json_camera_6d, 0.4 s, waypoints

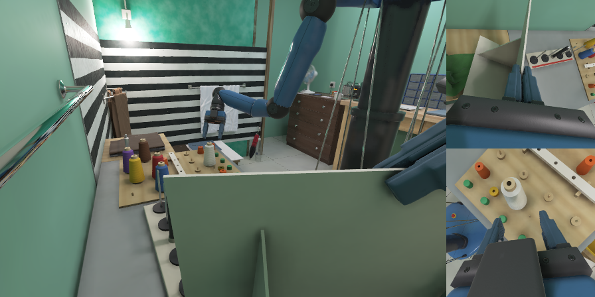R -52 -58 1053, -16 95 -28, -97 -10 22, 64. L 151 26 190, -73 60 33, -4 -52 85, 7. Base. Camera 443, 2 -93 -36
{"right": {"position": [-0.052, -0.058, 1.053], "rotation": [-0.177, -0.305, -0.936, -0.972, -0.098, 0.216], "gripper": 0.064}, "left": {"position": [0.151, 0.026, 0.190], "rotation": [-0.680, -0.610, -0.405, -0.041, -0.521, 0.853], "gripper": 0.007}, "base": [0.000, 0.000, 0.000]}

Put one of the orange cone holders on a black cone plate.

{"right": {"position": [-0.059, -0.056, 1.196], "rotation": [-0.067, -0.292, -0.954, -0.995, -0.054, 0.087], "gripper": 0.064}, "left": {"position": [0.151, 0.025, 0.190], "rotation": [-0.680, -0.611, -0.405, -0.041, -0.521, 0.853], "gripper": 0.000}, "base": [0.000, 0.000, 0.000]}
